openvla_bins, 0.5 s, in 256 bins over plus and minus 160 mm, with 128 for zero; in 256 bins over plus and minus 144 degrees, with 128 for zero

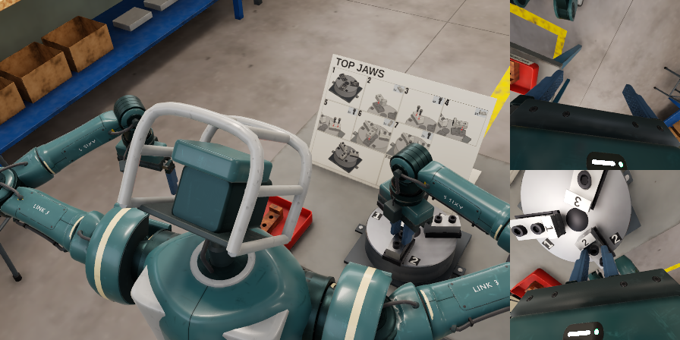R 312 136 1182, 9 71 69, 52 56 -64, 23. L -244 31 1316, 9 73 68, -91 -21 35, 110. Base. Camera 1054, -9 -72 -68

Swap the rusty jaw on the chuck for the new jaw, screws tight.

126 125 119 128 128 128 54 128 128 128 128 128 128 255 128 128 128
